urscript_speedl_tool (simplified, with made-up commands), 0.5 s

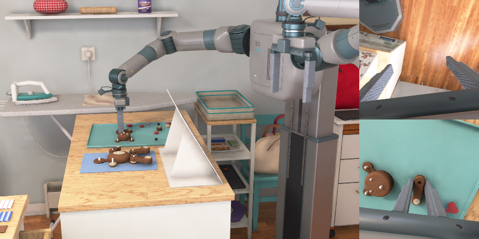R -283 716 2221, 0 100 0, -19 0 98, 28. L 320 338 1391, 0 100 0, 48 0 -87, 128. Base. Camera 736, 0 29 96, 100 1 0

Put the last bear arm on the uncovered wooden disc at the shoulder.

right: speedl(in_tool([0.003, -0.027, -0.090, 0.00, 0.00, 0.05]), a=5)
right: rq_move(201)
left: speedl(in_tool([0.001, 0.000, 0.000, 0.00, 0.00, 0.00]), a=5)
left: rq_move(0)
set_base([0.000, 0.000, 0.000])
